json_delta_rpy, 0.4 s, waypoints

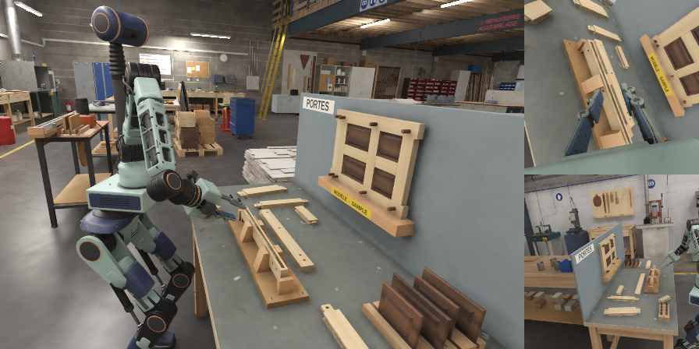R 461 -221 165, 53 68 -50, 61 11 79, 40. Base. Camera 596 -1095 564, -6 95 -30, 100 7 4

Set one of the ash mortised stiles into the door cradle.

{"arm": {"position": {"x": 25.0, "y": 9.0, "z": 20.8}, "rotation": {"roll": -17.2, "pitch": 22.6, "yaw": 3.1}}}
